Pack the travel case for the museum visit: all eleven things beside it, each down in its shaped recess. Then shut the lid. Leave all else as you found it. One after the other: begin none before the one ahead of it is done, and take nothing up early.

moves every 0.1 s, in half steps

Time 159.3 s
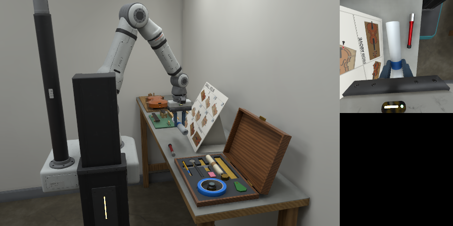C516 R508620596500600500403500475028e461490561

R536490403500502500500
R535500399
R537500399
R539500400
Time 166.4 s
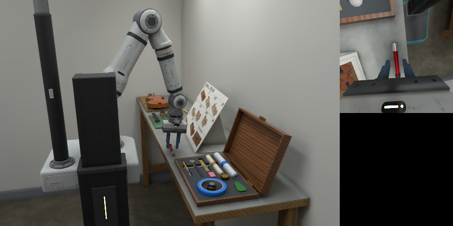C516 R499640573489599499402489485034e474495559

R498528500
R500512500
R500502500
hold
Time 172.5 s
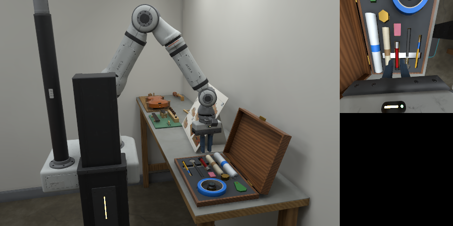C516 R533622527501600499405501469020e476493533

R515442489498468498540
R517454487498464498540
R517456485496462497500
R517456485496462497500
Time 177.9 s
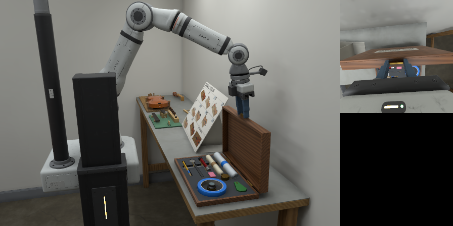C516 R565582514515599503522499402040e472491528

R398508471501500506500
R400518469501500506500
R404526470499500506500
R408534471497500505500
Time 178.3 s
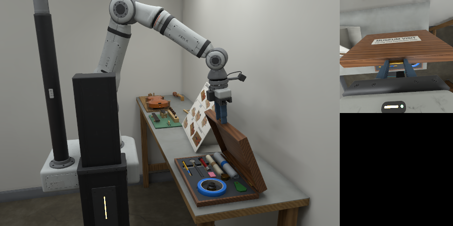C516 R542586509511599503522500402040e458486528

R412544470496500507500
R416552471
R424560472499500506500
R430568473499500506500
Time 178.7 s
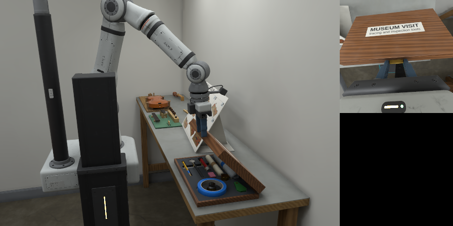C516 R524598505507600502521500402040e451484528

R438576475499500506500
R446580477499500506500
R457584481499500506500
R467580483497500504500
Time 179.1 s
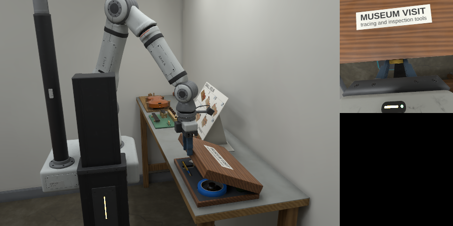C516 R512614502503600501522500402040e455485525

R479566485498500502500
R488550489
R494542491500500502500
R496538491
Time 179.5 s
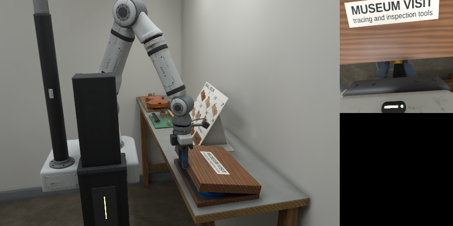C516 R508627501501600501522500403040e463488520

R498538491
R500538492498502502500
R502536492
R504532493
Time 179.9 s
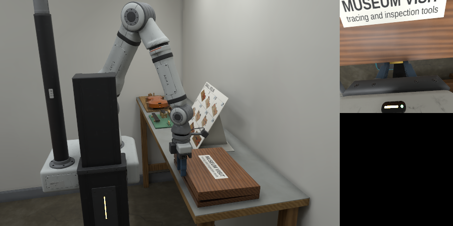C516 R506635501500600500522500402040e470492517

R504518493
hold
R506500493498500500500
hold
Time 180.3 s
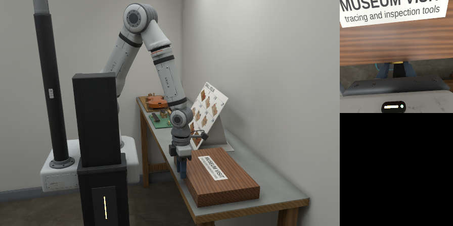C516 R506637501500600501522501402040e472493516

hold
R506500493498500500516
hold
hold
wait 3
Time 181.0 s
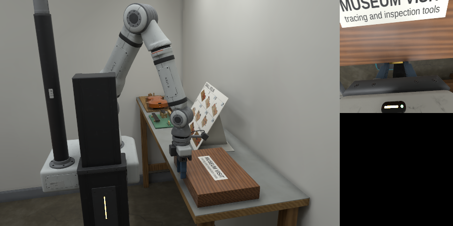C516 R506637501500600500522501402040e472494516

hold
hold
R504496503
R504480501
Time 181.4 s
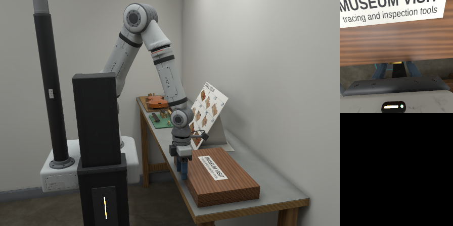C516 R507636500500600500522500402056e472493516

R504456501500500498540
R504432501500500498540
R502416500500500500540
R502410502500500500540
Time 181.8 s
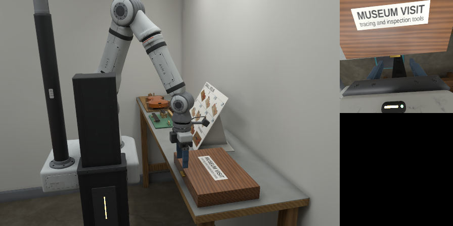C516 R507623500500600500522500402073e460487521

R500410502500500500537
R500414500
R500420500
R502440500
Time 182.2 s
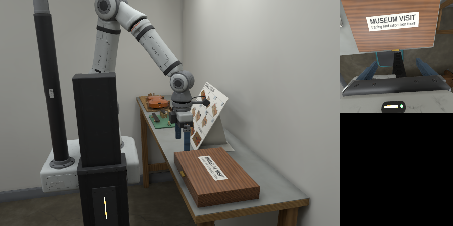C516 R507602500500600499522499402110e445482528

R502462500
R502482500
hold
hold
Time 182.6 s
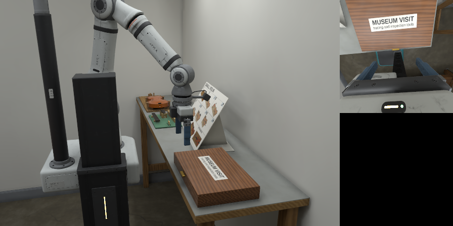C516 R507599500500600499522499402110e442482530

hold
hold
hold
hold
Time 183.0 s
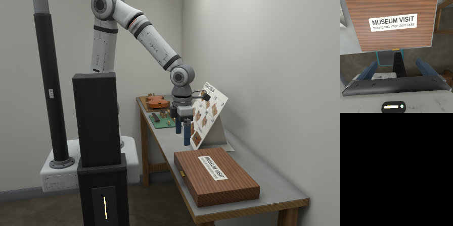C516 R507599500500600500522500402110e442482530

hold
hold
hold
hold
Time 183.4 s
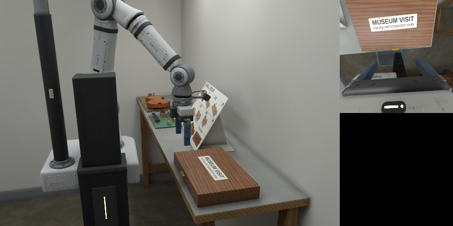C516 R507599500500600500522500402110e442482530

done
